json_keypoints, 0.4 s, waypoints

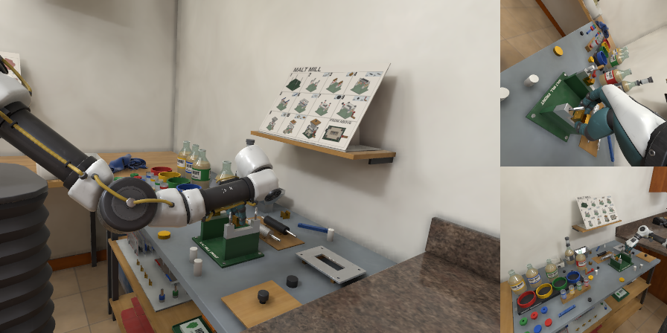R 558 -323 127, 28 -7 -96, 25 97 0, 18, tips 15 29 124, 24 62 125, 6 62 125, -10 43 56, -22 42 50. Base. Camera -79 -877 471, 75 62 -22, 65 -76 8
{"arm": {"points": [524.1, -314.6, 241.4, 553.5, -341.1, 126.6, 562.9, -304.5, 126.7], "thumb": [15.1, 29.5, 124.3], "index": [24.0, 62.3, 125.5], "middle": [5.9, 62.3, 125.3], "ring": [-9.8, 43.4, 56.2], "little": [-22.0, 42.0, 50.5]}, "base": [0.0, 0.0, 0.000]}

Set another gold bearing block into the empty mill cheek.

{"arm": {"points": [521.9, -314.1, 232.1, 553.1, -333.4, 117.2, 558.8, -311.2, 117.3], "thumb": [16.1, 47.5, 119.3], "index": [22.6, 53.6, 122.7], "middle": [5.9, 52.3, 121.3], "ring": [-9.9, 43.6, 56.1], "little": [-21.6, 42.0, 50.4]}, "base": [0.0, 0.1, 0.000]}
